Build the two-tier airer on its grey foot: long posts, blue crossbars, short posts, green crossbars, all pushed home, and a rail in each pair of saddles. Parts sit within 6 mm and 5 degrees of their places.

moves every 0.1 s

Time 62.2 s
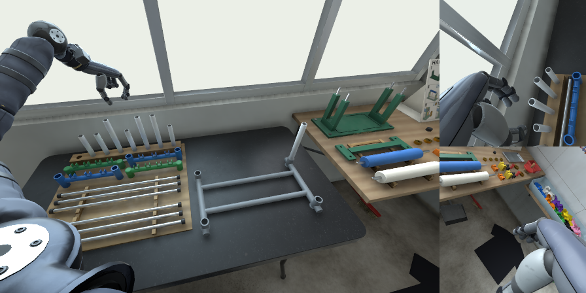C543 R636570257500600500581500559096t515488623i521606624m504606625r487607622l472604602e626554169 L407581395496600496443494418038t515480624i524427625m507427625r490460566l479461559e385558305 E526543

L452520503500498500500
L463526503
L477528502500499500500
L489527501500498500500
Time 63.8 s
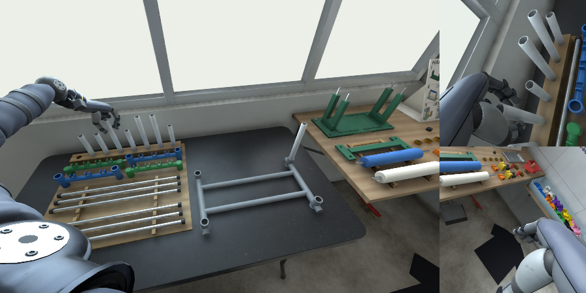C543 R636570257500600500581500559096t515488623i521606624m504606625r487607622l472604602e626554169 L390615396496600497445495416026t515473624i524431625m506432624r490460565l479461559e382560301 E526543

L500525500t500501500i500501500m500500501r500500501l500500501
L500518500t500496500i500503500m500502500r500500499l500500499
L500511500t500502501i500499501m500499501r500500501l500500501
L500506500i500499500
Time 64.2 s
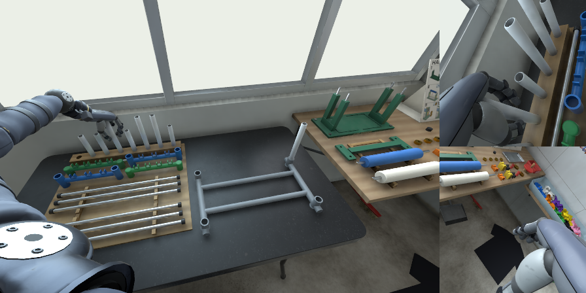C543 R636570257500600500581500559096t515488623i521606624m504606625r487607622l472604602e626554169 L390623396496600497446495416023t515472624i524433625m506433625r490460565l479461559e383562301 E526543

hold
Lm500499500
hold
Lt500496500i500504500m500504500
Lt500495500i500509500m500505500
Lt500495500i500504500m500505500
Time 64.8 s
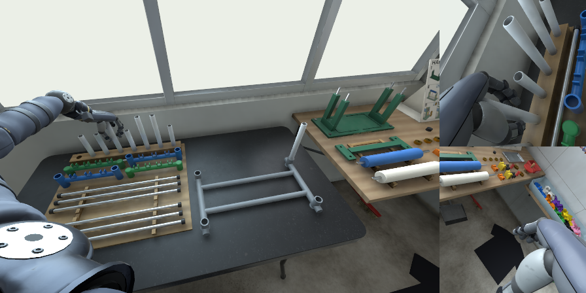C543 R636570257500600500581500559096t515488623i521606624m504606625r487607622l472604602e626554169 L390624396496600497446495416021t515471624i524436625m506435625r490460566l478461560e383562302 E526543

Lt500496500i500505500m500505500
Lt500499500i500501500m500501500
Lt500495498i500502499m500501499r500500499l501500499
Lt500491497i499503499m500502498r500500497l501500497
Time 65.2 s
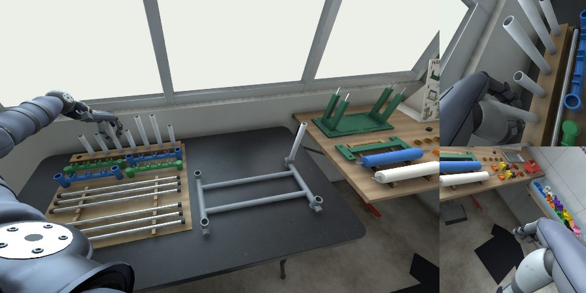C543 R636570257500600500581500559096t515488623i521606624m504606625r487607622l472604602e626554169 L390624396495600497446495416016t515470625i524439625m506438625r490460566l478461560e383562302 E526543

Lt501490497i499503499
L501499500i499504499m500503499r500500497
L501492500r500500497l500500498
L500482500l500500498
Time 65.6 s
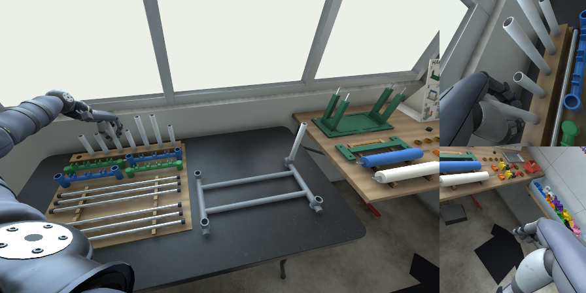C543 R636570257500600500581500559096t515488623i521606624m504606625r487607622l472604602e626554169 L390623396495600496446494416013t515468624i523440625m506440624r490460562l479461557e383562301 E526543

L500470500t501491498r500500497l501500498
L501460500r500500497l501499498
L504451498500501500500l500499498
L509446495500502500500i500504499m500503499r500499497l500500498
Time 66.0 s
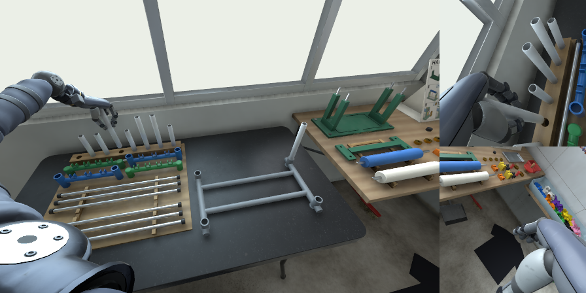C543 R636570257500600500581500559096t515488623i521606624m504606625r487607622l472604602e626554169 L390609396495600497445495416013t515468624i523440625m506439624r490460559l479460554e382558300 E526543

L518446491500502500500l500500498
L526448486500502500500l500499498
L534455482500502500500
L541462479r499499499
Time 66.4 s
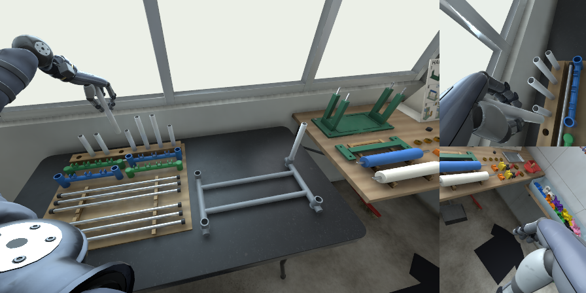C543 R636570257500600500581500559096t515488623i521606624m504606625r487607622l472604602e626554169 L402584390495600497443495418013t515468624i524440625m507439624r491459557l479459552e380554298 E526543

L546469476500502499500
L549475475
L551481474499502499500r500498499
L553485474499502500500
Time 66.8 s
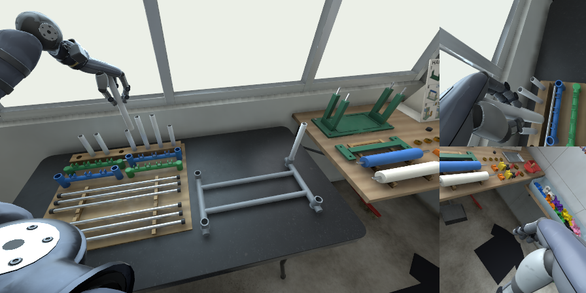C543 R636570257500600500581500559096t515488623i521606624m504606625r487607622l472604602e626554169 L423573379495600498441495420013t515468624i524440625m507439624r490458556l478459551e379553296 E526543

L554489473500502500500
L554491473500502499500
L554492474499502499500
L555494475499502500500e519515529
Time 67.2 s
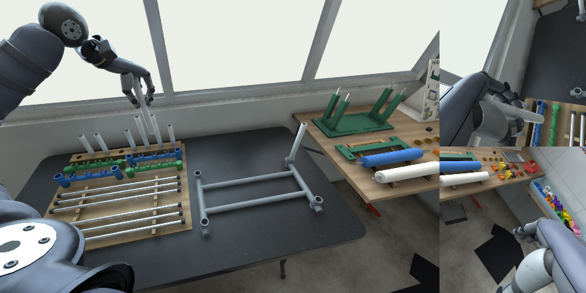C543 R636570257500600500581500559096t515488623i521606624m504606625r487607622l472604602e626554169 L444569369495600498439495421013t515468624i524440625m507439624r490457556l478459551e383557302 E526543

L556496476500502500500e523513531
L557498477500502499500
L557499478499502499500
L557500479499503500500
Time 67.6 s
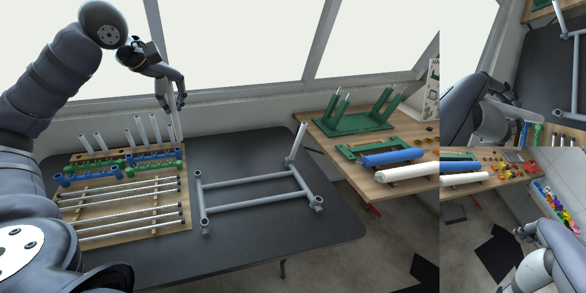C543 R636570257500600500581500559096t515488623i521606624m504606625r487607622l472604602e626554169 L471567358495600498436495423013t515468624i524440625m507439624r490457556l478459551e396562317 E526543

L557502481
L558504482500502500500
L559505483500502499500
L559506484500502499500e548497523
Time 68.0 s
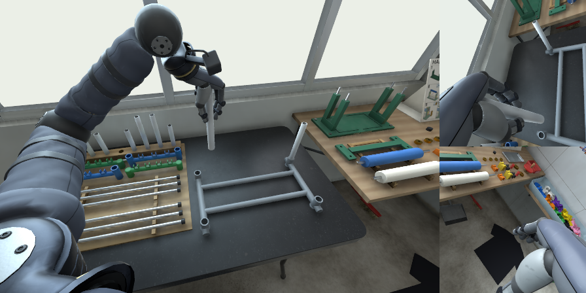C543 R636570257500600500581500559096t515488623i521606624m504606625r487607622l472604602e626554169 L494568351495600498434495425013t515468624i524440625m507439624r490457556l478459551e417565331 E526543

L558508486500502500500e544489518
L558509487500502500500
L558511488500502499500
L558513490500502499500
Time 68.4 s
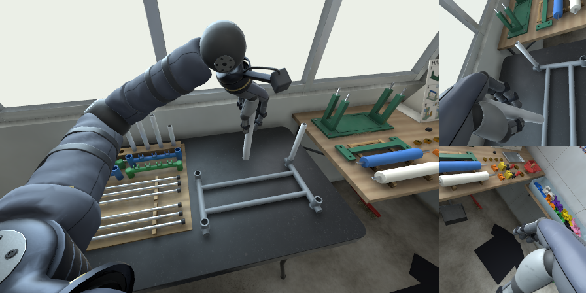C543 R636570257500600500581500559096t515488623i521606624m504606625r487607622l472604602e626554169 L523573344495600497431495427013t515468624i524440625m507439624r490457556l478459551e439563339 E526543

L558514491500502500500
L558515491501502500500
L558516492501502499500
L557518492500502499500
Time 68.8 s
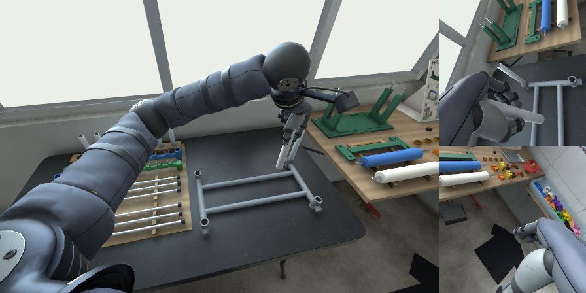C543 R636570257500600500581500559096t515488623i521606624m504606625r487607622l472604602e626554169 L545579341494600498430494429013t515468624i524440625m507439624r490457556l478459551e462564339 E526543

L556520493500502499500
L555523493500502499500e544504488
L551526493e541505486
L547528494501502499500e536507485
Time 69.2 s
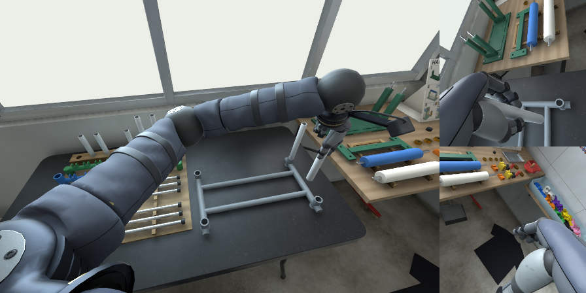C543 R636570257500600500581500559096t515488623i521606624m504606625r487607622l472604602e626554169 L573589337494600497428494431013t515468624i524440625m507439624r490457556l478459551e482566334 E526543

L538531496e528510486
L528532497500501499500
L517530499500501499500
L508528500
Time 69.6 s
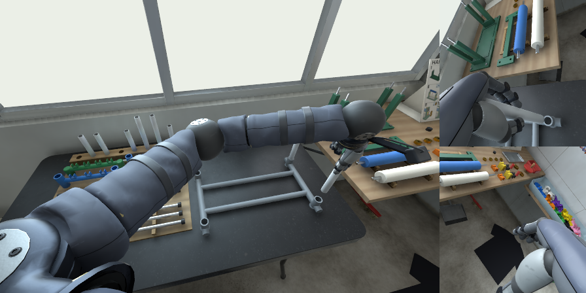C543 R636570257500600500581500559096t515488623i521606624m504606625r487607622l472604602e626554169 L586603335495600498426495433013t515468624i524440625m507439624r490457556l478459551e492571329 E526543

L502522500
L499515500
L499507501
hold
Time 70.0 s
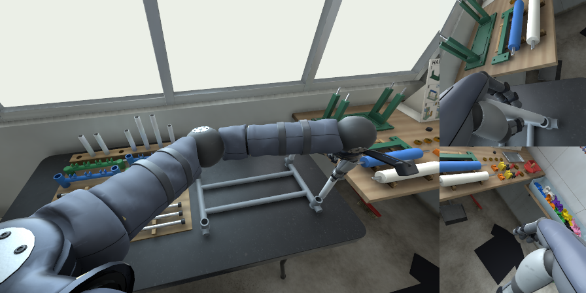C543 R636570257500600500581500559096t515488623i521606624m504606625r487607622l472604602e626554169 L587610335495600498426495433013t515468624i524440625m507439624r490457556l478459551e491575328 E526543

hold
hold
L498504500499500501500
L498507500499500502500
L498508500
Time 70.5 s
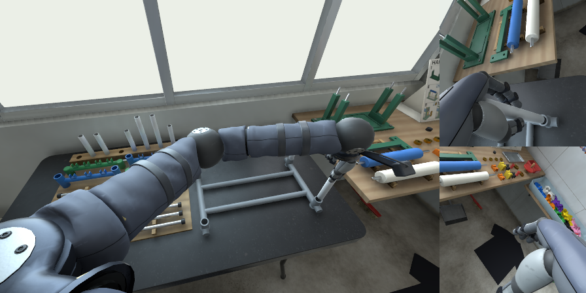C543 R636570257500600500581500559096t515488623i521606624m504606625r487607622l472604602e626554169 L586612336494600497426494433013t515468624i524440625m507439624r490457556l478459551e491575328 E526543

L499506499
L500506500
L500506500
L500508500
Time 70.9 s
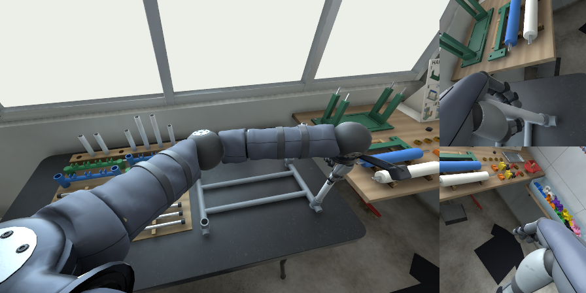C543 R636570257500600500581500559096t515488623i521606624m504606625r487607622l472604602e626554169 L586614336493600497426493433013t515468624i524440625m507439624r490457556l478459551e491577327 E526543

L500509500
L500506500t502491498i499506499m499504499
hold
hold
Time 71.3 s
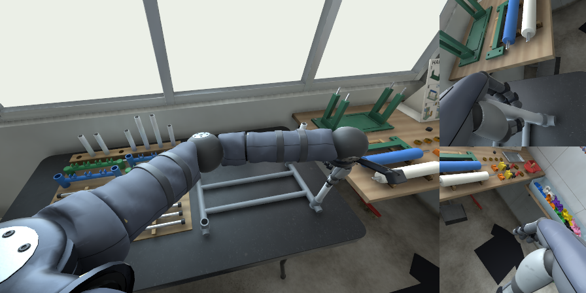C543 R636570257500600500581500559096t515488623i521606624m504606625r487607622l472604602e626554169 L586617336493600497426493433013t516468624i524441625m506440624r490457556l478459551e491578327 E526543

hold
hold
L499502500
L499505500
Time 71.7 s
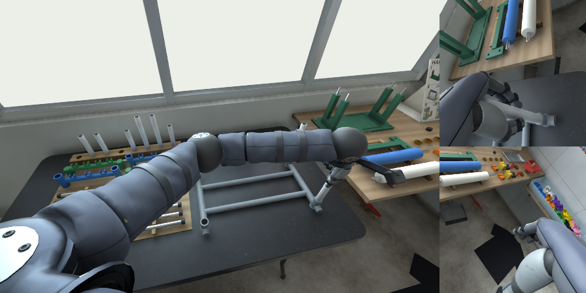C543 R636570257500600500581500559096t515488623i521606624m504606625r487607622l472604602e626554169 L586617336494600497426493433012t516468624i524441626m506440625r490457556l478459551e491578327 E526543

L500507500
L500507500
L500507500
L499509500
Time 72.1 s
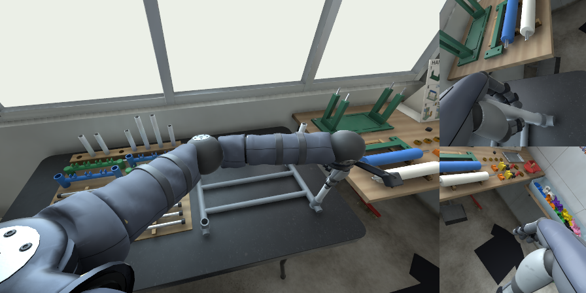C543 R636570257500600500581500559096t515488623i521606624m504606625r487607622l472604602e626554169 L587619336494600498426494433012t516468624i524441625m506441624r490457556l478459551e491580327 E526543

L499511500499500501500
L499514500
L499516501
L499518500t500490497i499504498
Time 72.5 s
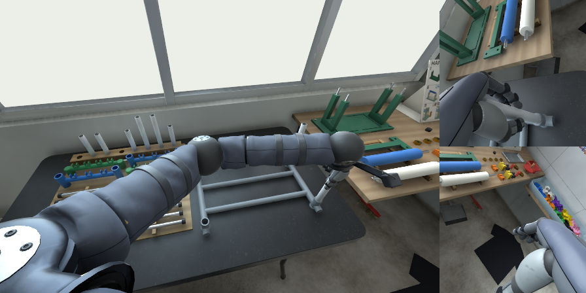C542 R636570257500600500581500559096t515488623i521606624m504606625r487607622l472604602e627554169 L587620336494600497426494433012t515468624i524442625m506441624r490457556l478459551e491580327 E526543

L499520500
L498522501
L498522501
hold
hold
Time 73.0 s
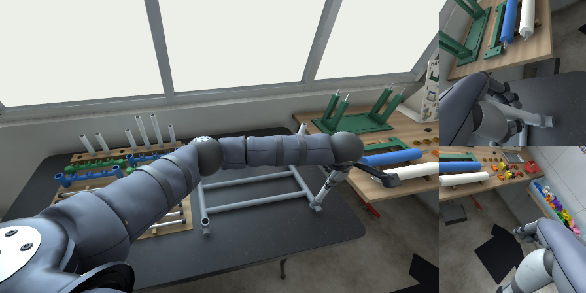C542 R636570257500600500581500559096t515488623i521606624m504606625r487607622l472604602e627554170 L588620336495600497426494433012t515469624i524442624m506441624r490457556l478459551e492581327 E526543

L498515500t501495499i500501500m500501500
L498508500t500499500i500500501m500501500
L498499501t500502500i500499500m500499500
L498488500t500503500i500498500m500497500
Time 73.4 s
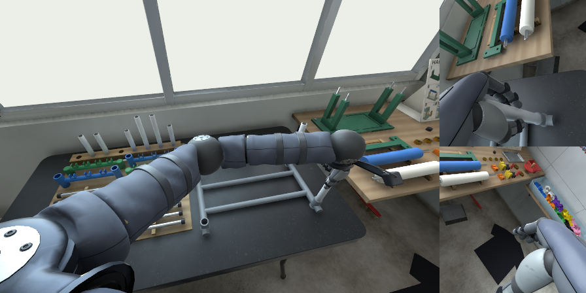C543 R636570257500600500581501559096t515488623i521606624m504606625r487607622l472604602e626554169 L586619335493600496426492433015t515470624i524440625m506439624r490457556l478459551e491580326 E526543

L499471500t500504500i500497499m500496500
L498457500t500508500i500491500m500492500r500501502l500501502
L495450502500499500500t500508500i500488500m500490501r500504503l501503503
L489448506500498500500r500501505l500502505e498472508
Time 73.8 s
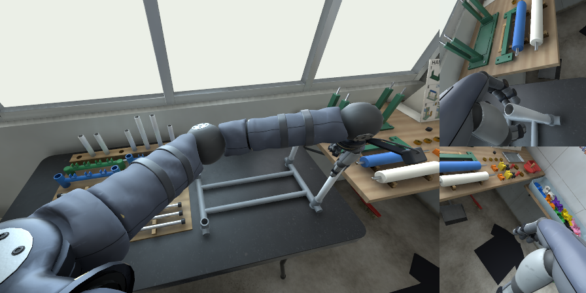C543 R636570257500600500581500559096t515488623i521606624m504606625r487607622l472604602e626554169 L585603336493600497426493433030t515477624i524432625m506432625r490458557l478460553e492572328 E526543

L475456517500497500500m501495501r500501504l500501503e482476514
L460469526500496500500r500500506l500500502
L451480532500495500500r500501505l501500502
L449486533500495500500r500500504
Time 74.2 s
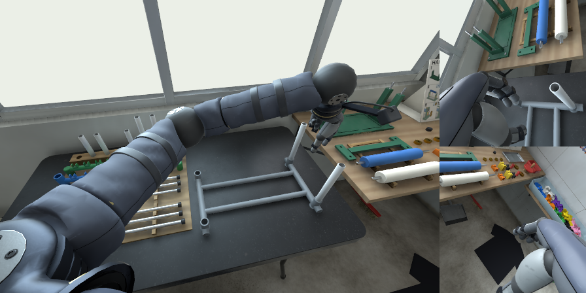C543 R636570257500600500581500559096t515488623i521606624m504606625r487607622l472604602e626554169 L570588346494600497430493428037t515479624i524427625m506427625r490460564l478461556e480566335 E526543

L450490533500495500500
L450493532500495500500l500500502
L449495533500496500500e455500507
L448496533500496501500e455497505
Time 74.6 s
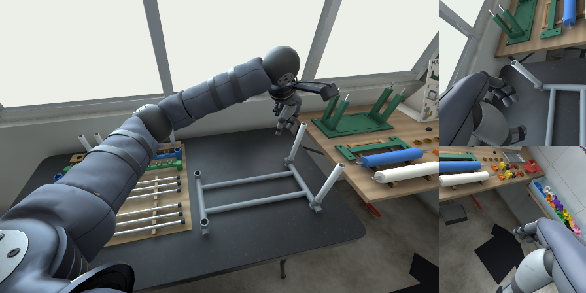C543 R636570257500600500581500559096t515488623i521606624m504606625r487607622l472604602e626554169 L545585362495600496436494423038t515480624i524427625m507427625r490459566l479461559e460567339 E526543

L447497531500495501500l500500501
L447496530500495500500
L447496529500495500500
L446496527500496500500
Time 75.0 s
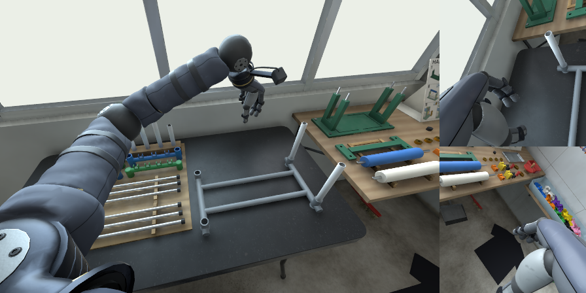C543 R636569257500600500581500559096t515488623i521606624m504606625r487607622l472604602e626554169 L521583375495600496442494419038t515480624i524427625m507427625r490459566l478461560e441566339 E526543

L444496525500496500500
L443496524500495500500e460496490
L443497522500495500500e461495488
L443496520500495500500e462495486
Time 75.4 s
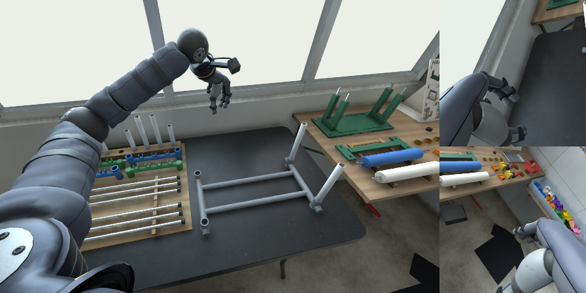C543 R636570257500600500581500559096t515488623i521606624m504606625r487607622l472604602e626554169 L496581385495600496448494415038t515480624i524427625m507427625r490459566l478461560e423566334 E526543

L442496519500495500500
L442496518500495500500
L441497516500495500500
L440496514500495500500
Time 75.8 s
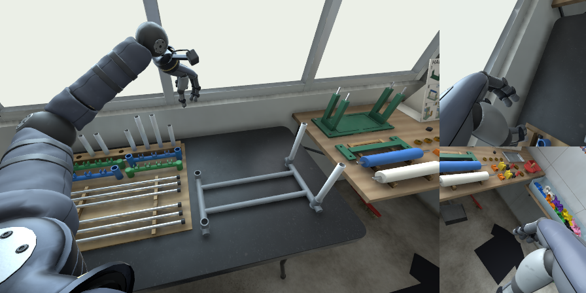C543 R636570257500600500581500559096t515488623i521606624m504606625r487607622l472604602e626554169 L470579392496600496455494411038t515480624i524427625m507427625r490459566l478461560e408564326 E526543

L440497512500496500500
L441498511500496500500
L441500512500495500500
L441503512500495501500
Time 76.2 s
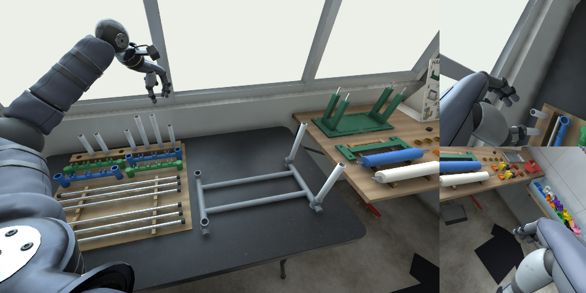C543 R636570257500600500581500559096t515488623i521606624m504606625r487607622l472604602e626554169 L444579397497600495461494408038t515480624i524427625m507427625r490459566l478461560e397562318 E526543

L442508511500495501500
L446513510500496500500
L455519509501496500500
L466524507501496500500
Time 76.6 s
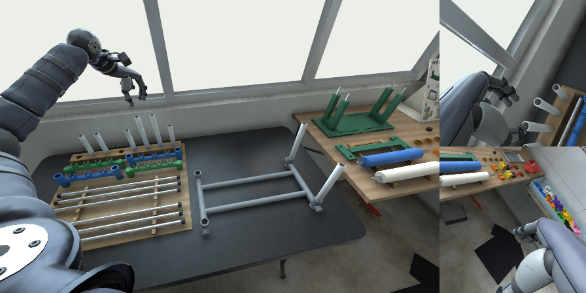C543 R636570257500600500581500559096t515488623i521606624m504606625r487607622l472604602e626554169 L424584401497600495466495406038t515480624i524427625m507427625r490459566l478461560e390561311 E526543

L479527504
L491526502500498500500
L497522500
L500516500
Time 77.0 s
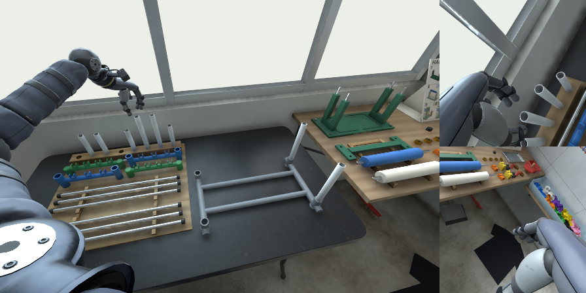C543 R636570257500600500581500559096t515488623i521606624m504606625r487607622l472604602e626554169 L418596402497600495469495405038t515480624i524427625m507427625r490459566l478461560e387562308 E526543

L500508500
hold
hold
L500507499t500496500i500504500m500505500
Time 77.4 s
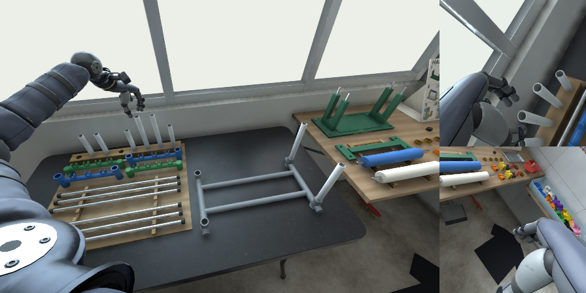C543 R636570257500600500581500559096t515488623i521606624m504606625r487607622l472604602e626554169 L418598402497600496469495405037t515479624i524427625m507427625r490459566l478461560e387562307 E526543

L501515499t500495500e497496497
L501524500i500504500m500504500e498499497
L500530500t500496499i499501500m500502499
L500536500t500499500i500501500m500500499
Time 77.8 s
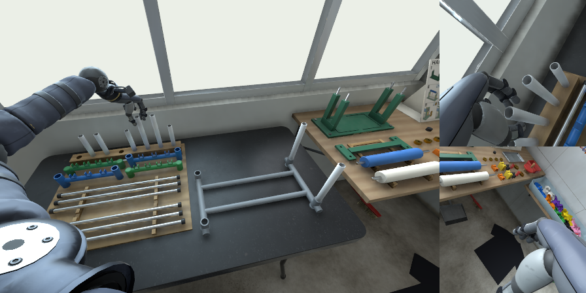C543 R636570257500600500581500559096t515488623i521606624m504606625r487607622l472604602e626554169 L418607402497600495469495405028t515475624i524431625m506432625r490459566l478461560e386562306 E526543

L500535500m500499500
L500531500m500499500
L500525500
L500518500
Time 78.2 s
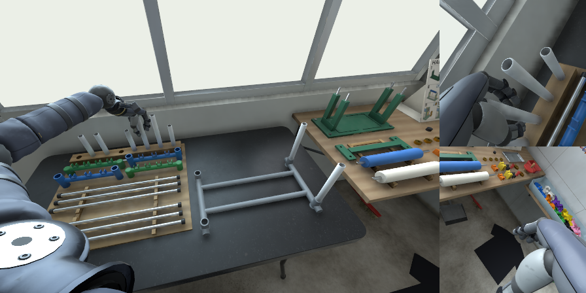C543 R636570257500600500581500559096t515488623i521606624m504606625r487607622l472604602e626554169 L418621402497600495469495405028t515474624i524431625m506431625r490459566l478461560e386565306 E526543

L500511500
L500505500
L500502500
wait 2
Lt500496500i500503500m500503500
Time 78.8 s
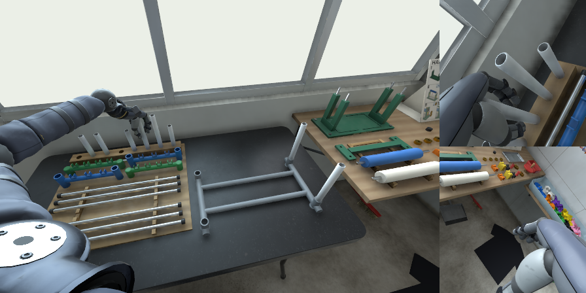C543 R636570257500600500581500559096t515488623i521606624m504606625r487607622l472604602e626554169 L418624402497600496469495405028t515474624i524431625m506431625r490459566l478461560e387566306 E526543

Lt500495500i500510500m500510500
hold
Lt500496500i500505500m500504500
Lt500499500i499500500
Lt501495498i499501499m500501499r500500499l500500499
